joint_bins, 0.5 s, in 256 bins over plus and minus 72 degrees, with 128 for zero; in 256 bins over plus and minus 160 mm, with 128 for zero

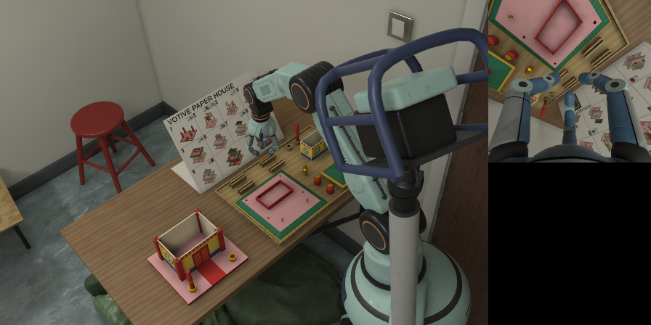R joints 39 36 88 4 48 -26, 433 -364 186, 3 -5 -100, 97 -26 4, 34, tips 0 -25 147, 21 13 146, -21 12 147. Torso joints 298. Base. Camera -25 842 1376, 29 -66 -69, -94 -32 -10

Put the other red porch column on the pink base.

145 147 96 131 141 110 61 128 128 128 128 128 128 128 128 128 128 128 128 128
